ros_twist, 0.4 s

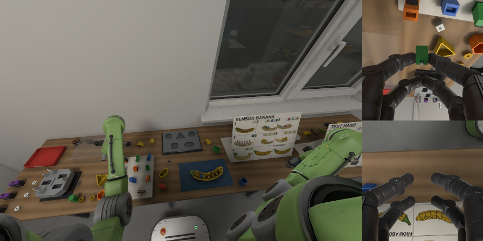R 291 -598 147, 0 0 -100, 0 100 0, 22, tips 18 -19 147, 18 19 147, -18 19 147, -18 -19 147. L 455 351 141, -7 45 -89, -99 -14 1, 11, tips 18 12 147, 18 -15 146, -18 -6 145, -18 5 146. Base. Camera 112 -7 748, 68 -7 -73, -10 -100 0

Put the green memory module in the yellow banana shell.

right_twist: {linear: {x: 0.000, y: 0.000, z: 0.000}, angular: {x: 0.00, y: 0.00, z: 0.00}}
right_gripper: {position: 0.022}
right_thumb: {thumb_x: 0.000, thumb_y: 0.000, thumb_z: 0.000}
right_index: {index_x: 0.000, index_y: 0.000, index_z: 0.000}
right_middle: {middle_x: 0.000, middle_y: 0.000, middle_z: 0.000}
right_ring: {ring_x: 0.000, ring_y: 0.000, ring_z: 0.000}
left_twist: {linear: {x: 0.000, y: 0.000, z: 0.000}, angular: {x: 0.00, y: 0.00, z: 0.00}}
left_gripper: {position: 0.000}
left_thumb: {thumb_x: 0.000, thumb_y: 0.000, thumb_z: 0.000}
left_index: {index_x: 0.000, index_y: 0.000, index_z: 0.000}
left_middle: {middle_x: 0.000, middle_y: 0.000, middle_z: 0.000}
left_ring: {ring_x: 0.000, ring_y: 0.000, ring_z: 0.000}
cmd_vel: {linear: {x: -0.019, y: -0.187}, angular: {z: 0.000}}
